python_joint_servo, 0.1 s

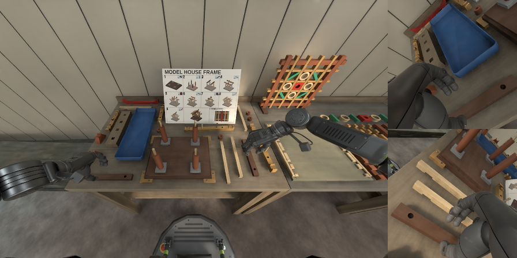R joints 74 66 -85 97 116 -62 -72, 419 -272 830, 0 0 -100, -2 100 0, 32, tips 15 23 124, 24 70 125, 6 71 125, -10 40 66, -22 39 60. L joints 44 104 -70 137 39 -37 61, 319 377 851, 0 0 -100, -100 3 0, 42, tips 15 -18 125, 24 -75 125, 7 -75 125, -10 -40 66, -21 -39 59. Torso joints 263. Base. Head 0 45. Camera 104 0 1350, 66 0 -75, 0 -100 0
right.servo_j([1.294, 1.147, -1.485, 1.686, 2.028, -1.088, -1.263])
right.gripper.move(0.032)
right.move_thumb(0.015, 0.023, 0.124)
right.move_index(0.024, 0.070, 0.125)
right.move_middle(0.006, 0.071, 0.125)
right.move_ring(-0.010, 0.040, 0.066)
right.move_little(-0.022, 0.039, 0.060)
left.servo_j([0.769, 1.813, -1.229, 2.384, 0.681, -0.643, 1.066])
left.gripper.move(0.042)
left.move_thumb(0.015, -0.018, 0.125)
left.move_index(0.024, -0.075, 0.125)
left.move_middle(0.007, -0.075, 0.125)
left.move_ring(-0.010, -0.040, 0.066)
left.move_little(-0.021, -0.039, 0.059)
torso.move(0.263)
base.move(0.000, 0.000, 0.000)
head.move(0.000, 0.786)

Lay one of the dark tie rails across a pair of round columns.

right.move_index(0.023, 0.070, 0.125)
right.move_middle(0.006, 0.070, 0.125)
right.move_ring(-0.010, 0.040, 0.067)
right.move_little(-0.021, 0.039, 0.060)
left.servo_j([0.765, 1.785, -1.297, 2.372, 0.547, -0.654, 1.176])
left.move_little(-0.021, -0.040, 0.058)
head.move(-0.001, 0.783)
